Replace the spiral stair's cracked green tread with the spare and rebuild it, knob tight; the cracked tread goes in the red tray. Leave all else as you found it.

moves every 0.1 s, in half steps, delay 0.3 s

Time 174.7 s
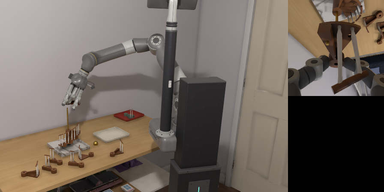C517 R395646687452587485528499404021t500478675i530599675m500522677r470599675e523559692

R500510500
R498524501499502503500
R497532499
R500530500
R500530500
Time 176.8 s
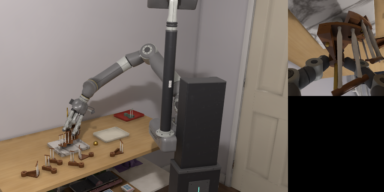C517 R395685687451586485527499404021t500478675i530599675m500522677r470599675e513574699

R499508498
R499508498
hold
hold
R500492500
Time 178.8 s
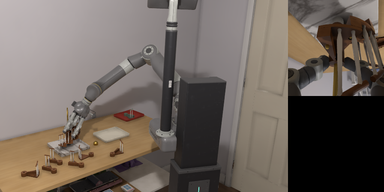C517 R395687687444581484527500404021t500478675i530599675m500522677r470599675e516576703

Rt500497500m500503500
R500498500t500496500m500503500
R500484500t500486500i500512492m500512500r500512492
R503464501i500519488r500519488
R517440503i500519487r500519487
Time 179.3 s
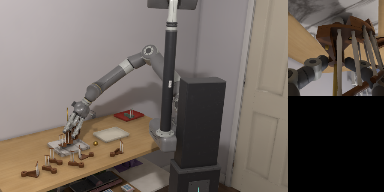C517 R395688687444581484527500404027t500475675i530599675m500525677r470599675e516576703

R534422504i500513490m500503501r500514490
R545406499499502498500
R546398486i500508493
R533406456501502497500r500505496
R516424424501504497500t500500501i500505496r500505496
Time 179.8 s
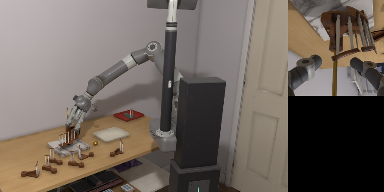C517 R398675688443581484527500404051t500462675i530618663m500536678r470618663e523569701

R489462399501504497500i500502498
R470498388501506494500
R457524389501506494500i500501499e432492435
R453536394502506496500r500502498e425512454
R453544406501506497500
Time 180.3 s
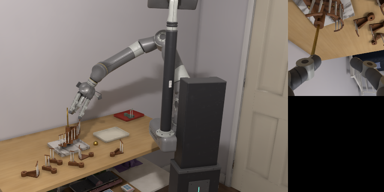C517 R405654673444582486524500403052t500461676i530624658m500536678r470624658e531553688

R453546413501506497500
R452550414501506497500
R449554414501506497500
R447558415502506496500
R446562413503506498500r500503497
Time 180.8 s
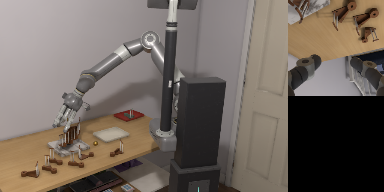C517 R392664645447584490518500402052t500461676i530625657m500536678r470623659e511555672

R445564412502504499500
R444566414500504500500
R450562425
R455556434501502502500
R465542451
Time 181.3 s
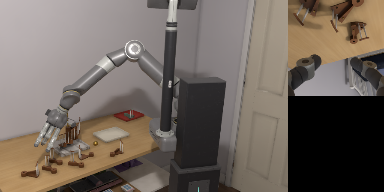C517 R377681621450586493513500401052t500461676i530625657m500536678r470623659e490566653

R475530466500500500500
R486516483
R496506493
hold
R501500502
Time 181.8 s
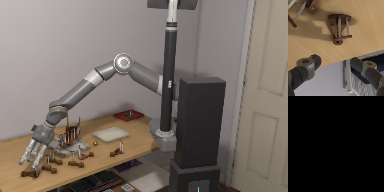C517 R366694605451587494511500401052t500461676i530625657m500536678r470622659e478581641

hold
hold
R493512500t500506500m500495500r500502498
R483526500500502500500
R473544499t500506500m500495500
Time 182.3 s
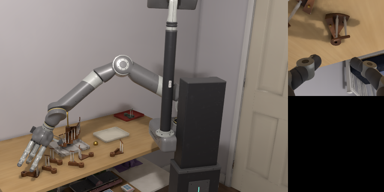C517 R366695604450587494511500401052t500461676i530625657m500536678r470622659e477582640

R464558497t500506500m500495500r500503497
R468566500501502502500t500506500m500495500
R477566498t500506500m500495500
R489550498t500506500m500495500
R498532501t500506500m500495500
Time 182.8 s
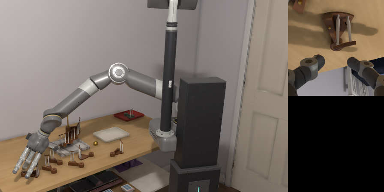C517 R359706604451587495510500401038t500468676i530625657m500530678r470621660e472592638

R501514502t500506500m500495500
Rt500506500m500494500
Rt500505498i500499501m500492497r500503497
Rt500513494i500495504m500479491r500500499
Rt500521490i500493506m500467484r500497503
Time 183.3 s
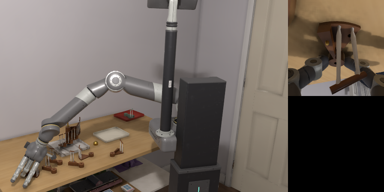C517 R357716603450586495510500400025t500476676i530625657m500524679r470621660e469602636

R500500500t500523490i500493506m500465483r500494505
Rt500523490i500492506m500465483r500494505
R500496500i500492506r500493505
R503482501i500492506
R509464503i500492505r500496503
